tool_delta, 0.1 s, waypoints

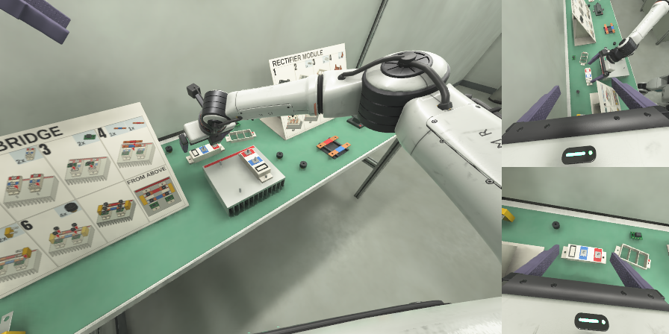R -161 393 486, -35 77 54, 84 0 55, 127. L -344 61 404, 51 79 34, 55 0 -83, 128. Base. Camera 473, 0 73 68, 100 0 0

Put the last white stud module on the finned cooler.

R497500515500500500500 L500500500500501500500 B500500500
